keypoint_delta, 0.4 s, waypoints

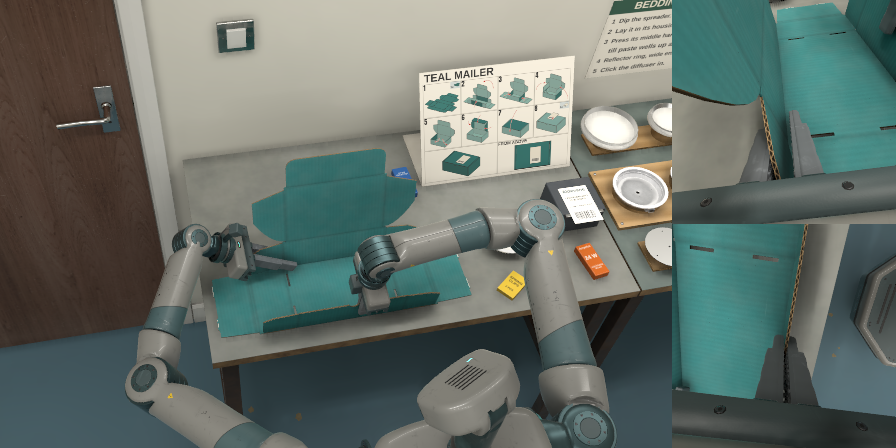R 142 1567 1002, -4 99 17, 23 17 -96, 3. L -30 1598 1146, 83 52 20, 23 0 -97, 15. Base. Camera 1623, 4 78 62, 100 -5 0

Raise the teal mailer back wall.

R498504500502500495501499503 L505504499495500515502501486 B500500500
